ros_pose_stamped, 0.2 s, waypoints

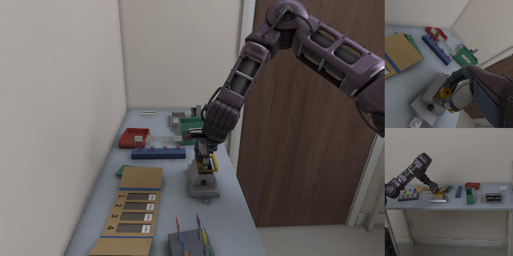R 430 -357 88, 0 0 -100, 13 -99 0, 22, tips 10 21 104, 21 55 105, 5 55 105, -8 33 50, -18 33 46. Base. Camera 518 272 476, -8 -91 -41, -100 8 3
pose: {position: {x: 0.4301, y: -0.3571, z: 0.0883}, orientation: {x: 0.998, y: 0.066, z: -0.001, w: 0.002}}
gripper: {position: 0.0218}
thumb: {thumb_x: 0.0103, thumb_y: 0.0209, thumb_z: 0.1043}
index: {index_x: 0.0207, index_y: 0.0552, index_z: 0.1054}
middle: {middle_x: 0.0054, middle_y: 0.0553, middle_z: 0.1050}
ring: {ring_x: -0.0079, ring_y: 0.0332, ring_z: 0.0504}
little: {little_x: -0.0180, little_y: 0.0333, little_z: 0.0457}
base: {forward: 0.0000, left: 0.0000, turn_left: 0.000}

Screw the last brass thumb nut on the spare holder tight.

pose: {position: {x: 0.4307, y: -0.3576, z: 0.0887}, orientation: {x: 0.947, y: 0.321, z: -0.001, w: 0.001}}
gripper: {position: 0.0321}
thumb: {thumb_x: 0.0119, thumb_y: 0.0157, thumb_z: 0.1043}
index: {index_x: 0.0207, index_y: 0.0618, index_z: 0.1054}
middle: {middle_x: 0.0054, middle_y: 0.0613, middle_z: 0.1050}
ring: {ring_x: -0.0079, ring_y: 0.0332, ring_z: 0.0522}
little: {little_x: -0.0175, little_y: 0.0328, little_z: 0.0472}
base: {forward: 0.0000, left: -0.0002, turn_left: 0.000}
